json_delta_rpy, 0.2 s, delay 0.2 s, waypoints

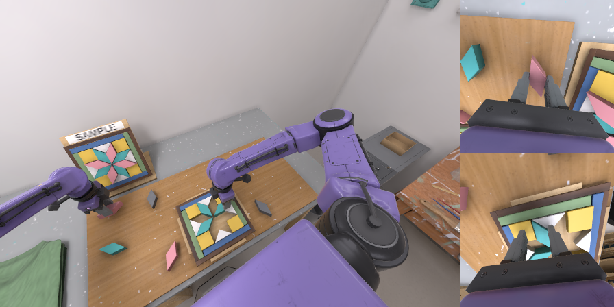R 376 -179 67, 0 -1 -100, -99 12 0, 43. L 591 215 73, 0 0 -100, 98 -20 1, 33. Base. Camera 115 -40 720, 53 -35 -77, -54 -84 0

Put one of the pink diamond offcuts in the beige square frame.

{"right": {"position": {"x": 57.0, "y": -96.2, "z": 10.0}, "rotation": {"roll": 0.4, "pitch": -0.1, "yaw": -14.8}, "grip": 0.51}, "left": {"position": {"x": -68.0, "y": -87.1, "z": 20.0}, "rotation": {"roll": 0.3, "pitch": 0.0, "yaw": -11.1}, "grip": 0.00}, "base": {"forward": 0.4, "left": 0.0, "turn_left": 0.0}}
